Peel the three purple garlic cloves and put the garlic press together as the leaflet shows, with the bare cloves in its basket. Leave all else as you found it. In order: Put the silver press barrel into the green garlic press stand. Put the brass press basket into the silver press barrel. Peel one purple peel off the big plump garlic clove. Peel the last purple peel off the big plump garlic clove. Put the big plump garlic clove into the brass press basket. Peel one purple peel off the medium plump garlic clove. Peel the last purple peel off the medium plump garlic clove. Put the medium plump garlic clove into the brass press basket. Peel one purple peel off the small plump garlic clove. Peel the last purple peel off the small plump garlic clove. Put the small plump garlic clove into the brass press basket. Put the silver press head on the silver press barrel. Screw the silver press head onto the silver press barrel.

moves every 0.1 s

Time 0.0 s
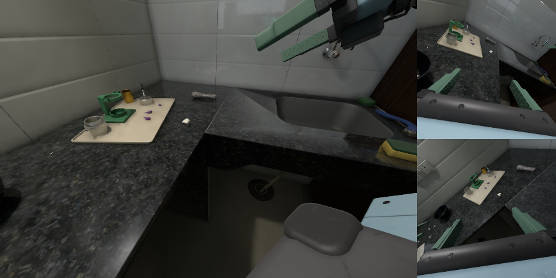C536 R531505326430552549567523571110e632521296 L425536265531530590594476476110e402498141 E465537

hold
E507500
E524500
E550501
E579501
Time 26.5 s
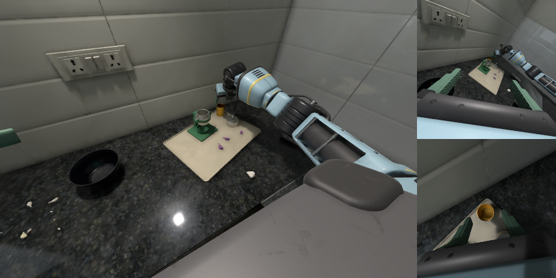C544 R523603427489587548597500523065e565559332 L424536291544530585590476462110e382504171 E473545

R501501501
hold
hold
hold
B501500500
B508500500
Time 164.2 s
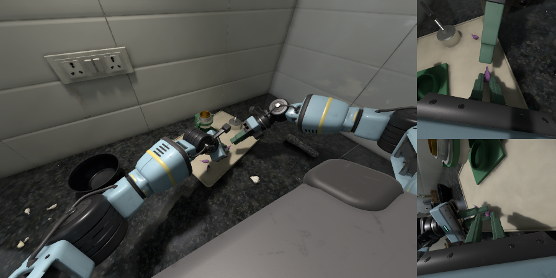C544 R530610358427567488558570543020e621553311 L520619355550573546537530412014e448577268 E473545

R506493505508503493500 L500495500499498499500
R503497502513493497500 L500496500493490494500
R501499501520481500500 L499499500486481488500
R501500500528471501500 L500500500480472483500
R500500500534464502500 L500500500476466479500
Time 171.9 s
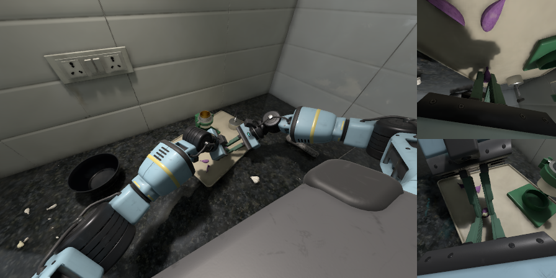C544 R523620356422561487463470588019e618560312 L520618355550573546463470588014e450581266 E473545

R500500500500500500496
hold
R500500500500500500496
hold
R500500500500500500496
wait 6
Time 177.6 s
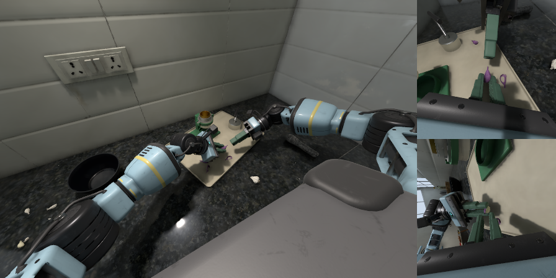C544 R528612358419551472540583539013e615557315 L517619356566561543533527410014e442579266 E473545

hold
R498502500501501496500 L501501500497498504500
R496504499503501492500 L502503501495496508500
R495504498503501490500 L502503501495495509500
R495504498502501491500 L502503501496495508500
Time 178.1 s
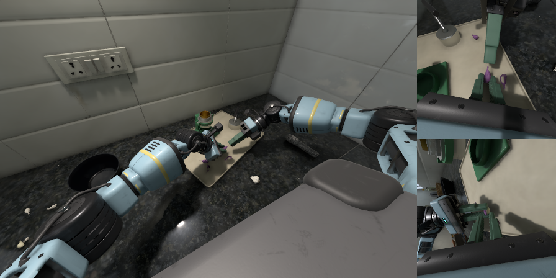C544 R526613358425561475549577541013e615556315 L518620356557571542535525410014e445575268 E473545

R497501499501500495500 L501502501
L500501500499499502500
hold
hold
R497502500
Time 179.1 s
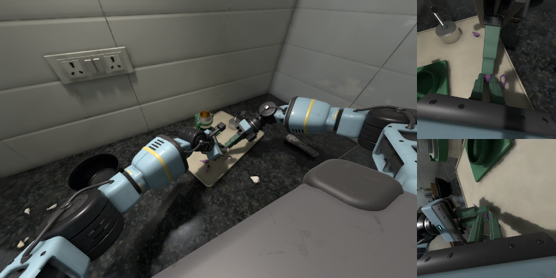C544 R523616357427563475551575541013e613556317 L518620356554573542536525410014e447574269 E473545

R497502499
R497503499
R496503499e498498502
R496503498
R496502498
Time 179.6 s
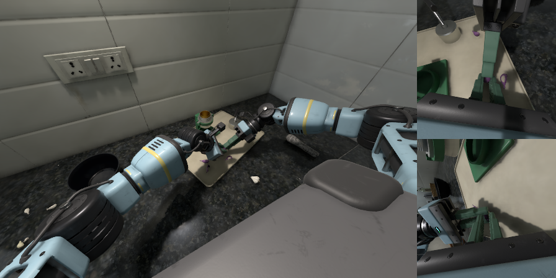C544 R522617356427564476552575541014e612556318 L518620356554573542536524410014e446574269 E473545

R496502498
hold
hold
hold
R501498499
R503496500
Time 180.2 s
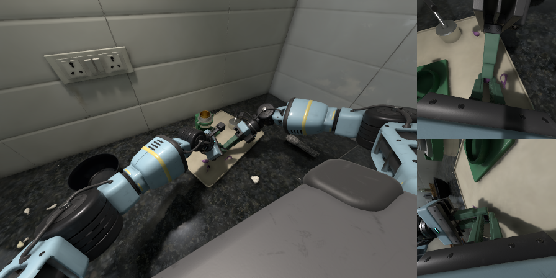C544 R522617356427564476552575541014e612556318 L518620356554573542536524410014e446573269 E473545

R505494501
R506493502
hold
R501498501
hold
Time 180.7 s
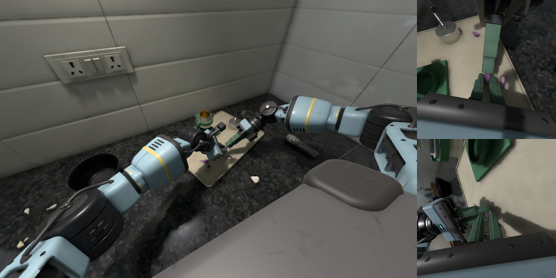C544 R524615357427563475551575541013e613555317 L518620356554573542536525410014e446574269 E473545

hold
hold
R499501499
R497503499
R496503498
R496503498
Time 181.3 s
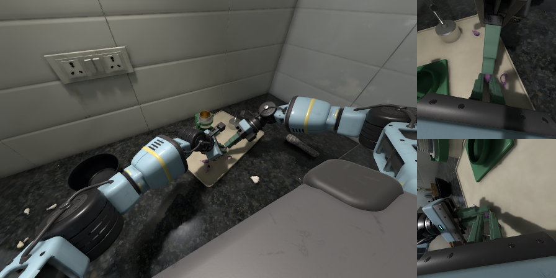C544 R523615356427564476552575541014e613555317 L518620356554573542536524410014e446574269 E473545

R496504498
R495504498
R495504497
R494505497
hold
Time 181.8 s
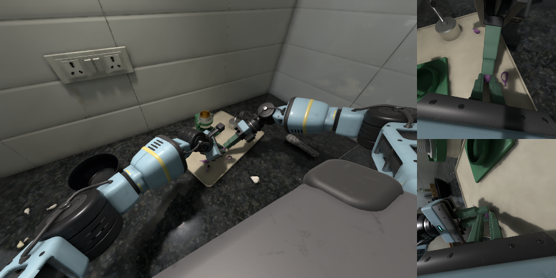C544 R522616357427564476552575541014e612556317 L517621356553574541537524410014e446574269 E473545

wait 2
R495504496
R494504496
R494505495
R493505495
hold
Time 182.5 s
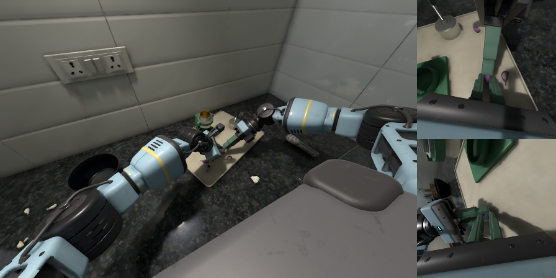C544 R521617356427564476552575541014e612556318 L516622356552575541536524410014e446574269 E473545

hold
hold
L508493501501501497504
hold
L508494501
L508495501502500498500
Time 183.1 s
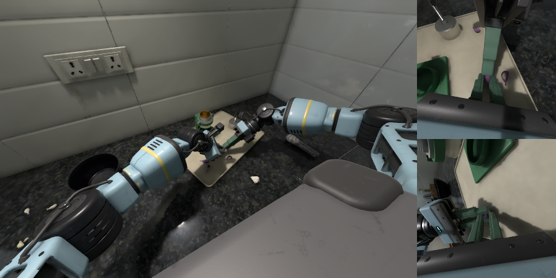C544 R521617357427564477552575541014e612556318 L516621356553574541536524410014e446574269 E473545

hold
L504497501501500499504
hold
L505497500
L505497500
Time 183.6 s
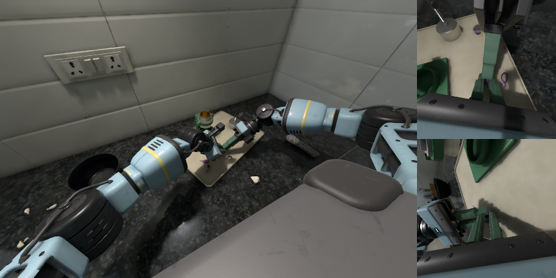C544 R521617356427564476552575541014e612556318 L517621356553574542537524410012e446574269 E473545

hold
hold
R500500499
R503498500
R505496501
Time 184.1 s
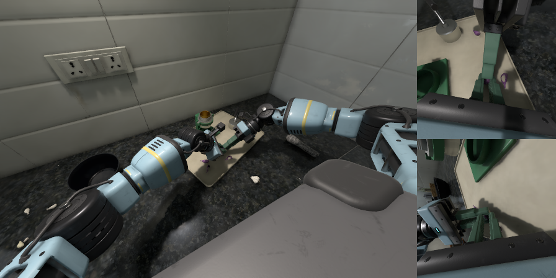C544 R521617356427564476552575541013e612556318 L518620356554573542537525410012e446573269 E473545

R506495501
R507494502
R507495503
R504497502
hold
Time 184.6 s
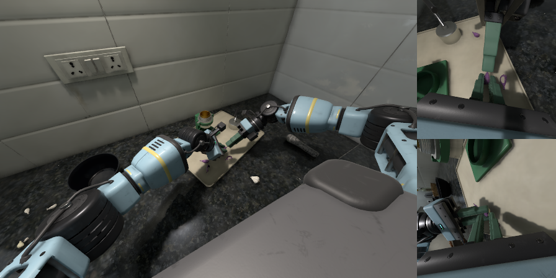C544 R524614357427563475551575541013e613555317 L518620356554573542537525410012e446574269 E473545

hold
hold
R499503500
R498505500500500500487
R499504500
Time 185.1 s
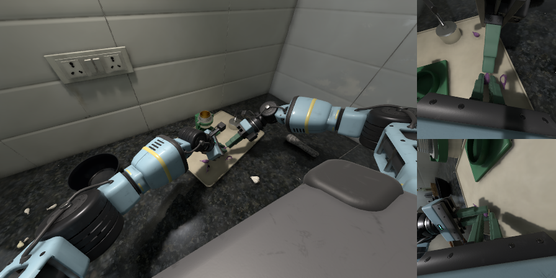C544 R524615357427563475551575541011e613555317 L518620356554573542537525410012e446574269 E473545

hold
hold
hold
hold
hold
hold
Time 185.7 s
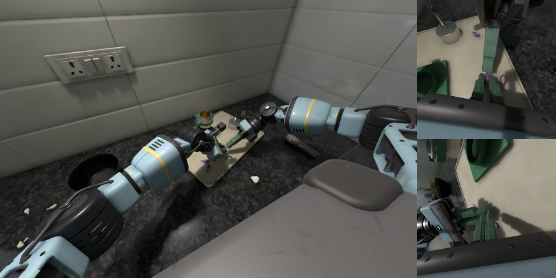C544 R524616357427563475551575541000e613555317 L518620356554573542537525410012e446574269 E473545

R500500499 L500500500500500500490
hold
R502498500
R504497501
R506495501
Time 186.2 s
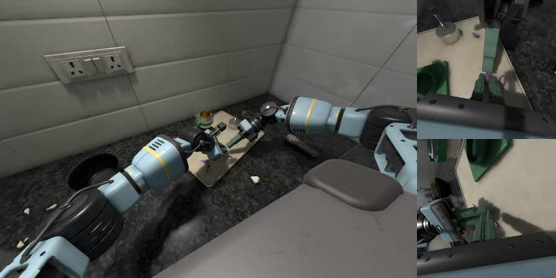C544 R524615357427564475551575541000e613555317 L519620356554573542537525410011e446573269 E473545

R507494501
R507494502
R508493502
R509492503
R510492503
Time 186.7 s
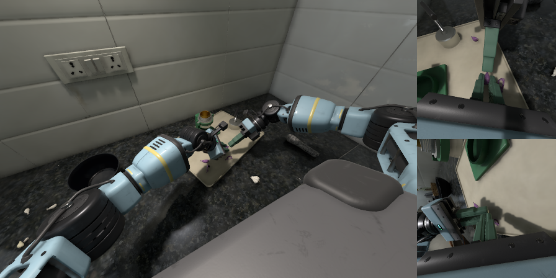C544 R526614357427564475551575541000e615555316 L520618356556571542536525410011e447573269 E473545

hold
hold
R507494504
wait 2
R508493504
R510491504
R511490504
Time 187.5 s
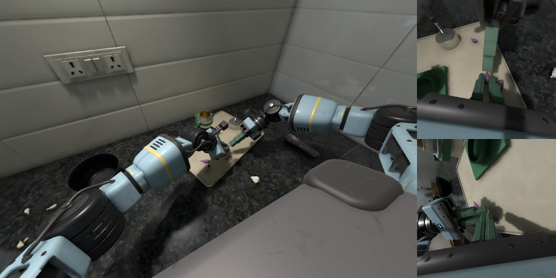C544 R527613357427563475551575541000e615554315 L521618356557570542536525410011e447573269 E473545

R511490505
R509492504
R503497501
hold
hold
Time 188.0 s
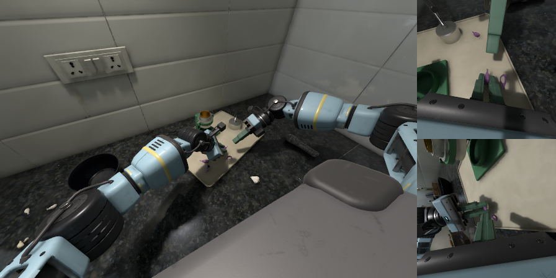C544 R531610358427563475551575541000e617553314 L518620356554573542537525410011e446574269 E473545

R500500500500500500512
hold
L500500500
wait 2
R495504499
R489509498
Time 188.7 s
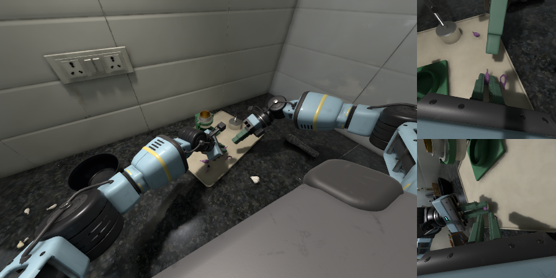C544 R530611358427563475551575541012e616553315 L518620356554573542537525410011e446574269 E473545

R487511497
R487510498
R490508497
R492507498
R495504498
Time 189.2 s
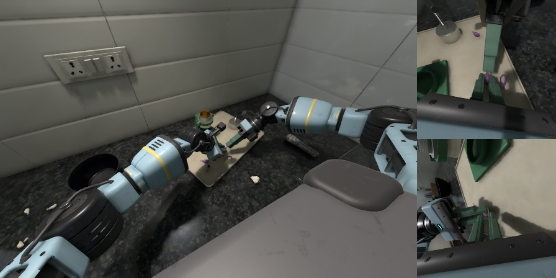C544 R524616357427563475551575541012e613556317 L518620356554573542537525410011e446574269 E473545

hold
hold
R501500500500500500488
hold
hold
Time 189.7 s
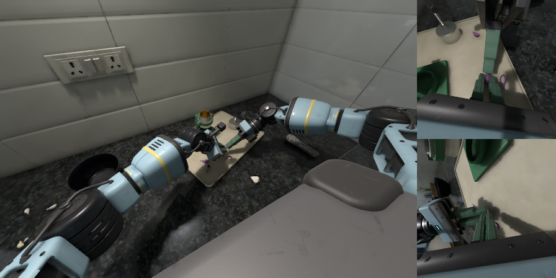C544 R524616356427564475552575541000e613556317 L518620356554573542537525410011e446574269 E473545

hold
hold
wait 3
L500500500500500500516
hold
hold
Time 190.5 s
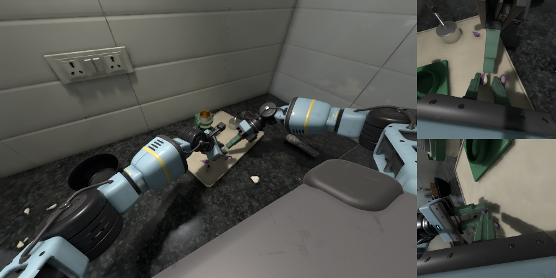C544 R524616356427564475551575541000e613556317 L518620356554573542537525410027e446574269 E473545

hold
hold
hold
L500500500498497499500
L499500499495494497497
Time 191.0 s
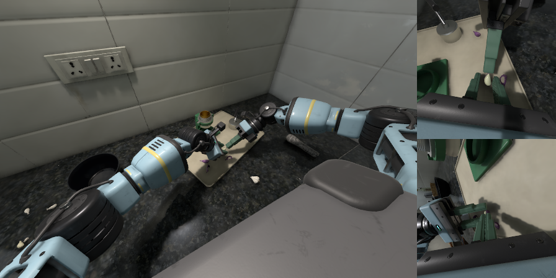C544 R524616356427563475551575541000e613556317 L518620356554573542540522411027e446574269 E473545

L499500498493492496500
L498499498492490496500
L499499498493491497500
hold
hold
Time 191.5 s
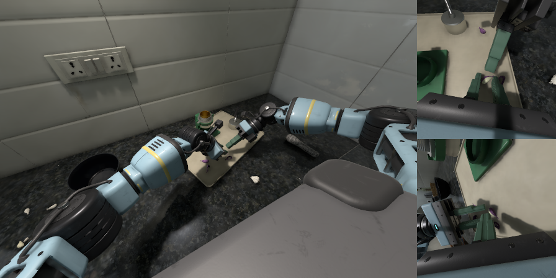C544 R524616356427563475551575541000e613556317 L517620355552575542552511415024e446573269 E473545

hold
hold
hold
hold
hold
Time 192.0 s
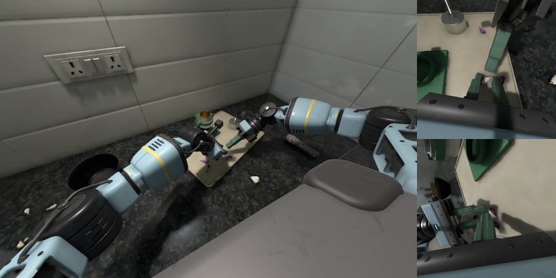C544 R524616356427564475551575541000e613556317 L517620355552575542552511415024e446573269 E473545

hold
hold
hold
hold
hold
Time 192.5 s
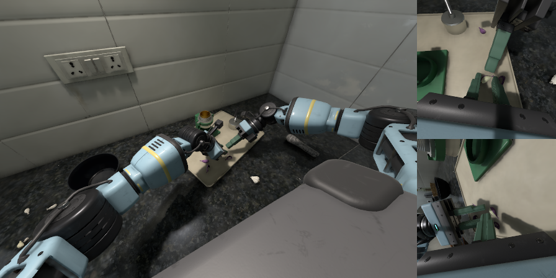C544 R524616356427564475551575541000e613556317 L517620355552575542552511415024e446573269 E473545

hold
L493492494499500500495
R500500500501500500510 L484485488498501499500
R499500500504499500506 L473485483497503497504
R499501499508497500503 L467489479494504496507
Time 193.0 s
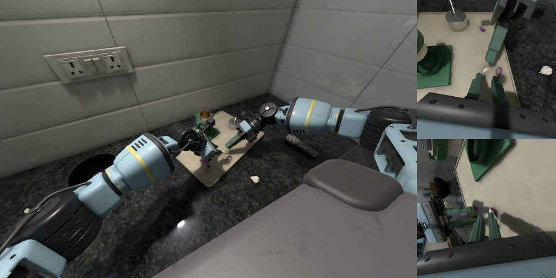C544 R523616356427564477551574545010e613556317 L509615349555575538550507414026e436573268 E473545

R499501499512496500500 L471492480494504496500
R499501499516495500500 L479494485495503497500
R499500499517495500500 L490497492497502498500
R499500499516495501506
R498501499516495501500
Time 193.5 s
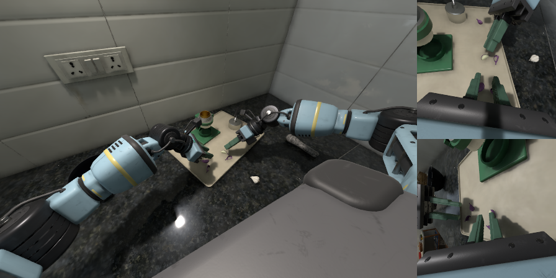C544 R523617356428569490545557568014e617555314 L502612344559574531547500412026e425574264 E473545

R499501499516495500504 L500500500
R498500499516495500500
R498501499517495500503
R499501499517495500500
R498501499516495501503
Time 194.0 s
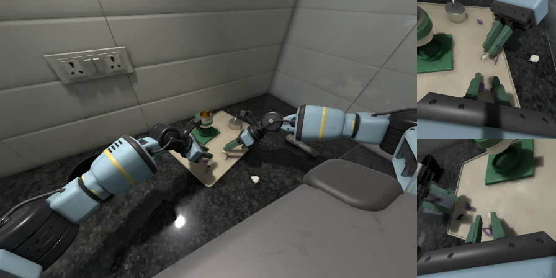C544 R522617355428570505537532587024e620554311 L502612344559574531547500412026e425574264 E473545

R498502500516495501500
R498502500516495500500
R497502501516495500500
R497504501515495500503
R498504501513496500500
